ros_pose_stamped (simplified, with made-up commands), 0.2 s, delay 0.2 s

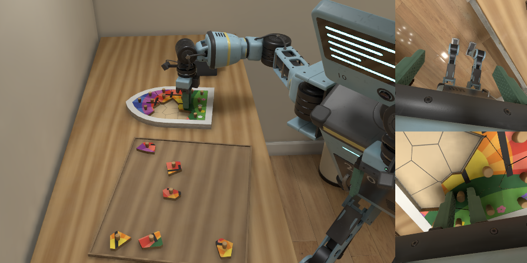R 154 -727 38, 1 0 -100, -83 -56 0, 21. L 350 107 289, 0 0 -100, 0 -100 0, 110. Base. Camera 1004 322 915, -52 -61 -60, -76 66 -1
right_pose: {position: {x: 0.1536, y: -0.7265, z: 0.0378}, orientation: {x: -0.882, y: 0.471, z: -0.003, w: 0.001}}
right_gripper: {position: 0.0205}
left_pose: {position: {x: 0.3497, y: 0.1070, z: 0.2893}, orientation: {x: 1.000, y: 0.000, z: 0.000, w: 0.001}}
left_gripper: {position: 0.1100}
base: {forward: 0.0000, left: 0.0000, turn_left: 0.000}

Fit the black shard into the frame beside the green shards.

right_pose: {position: {x: 0.1536, y: -0.7265, z: 0.0462}, orientation: {x: -0.882, y: 0.471, z: -0.003, w: 0.001}}
right_gripper: {position: 0.0269}
